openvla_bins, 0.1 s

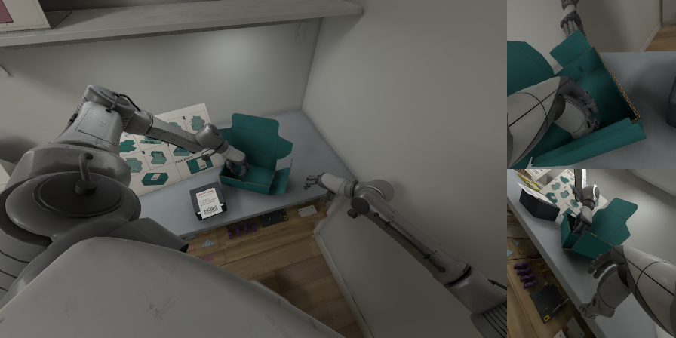R 251 98 760, -20 44 87, -68 -70 20, 62, tips 12 9 134, 26 88 135, 7 86 135, -11 44 71. L -72 18 877, 1 63 78, -99 -11 11, 8, tips 17 -39 132, 25 -63 134, 6 -64 134, -11 -44 67. Base. Head 28 52. Camera 717, 0 -62 -79

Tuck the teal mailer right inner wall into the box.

125 124 130 130 126 130 108 128 131 128 128 125 128 128 127 128 128 128 128 128 128 128 128 128 128 31 128 128 128 128 128 128 128 128 128 128 128 128 128 128 128 128 128
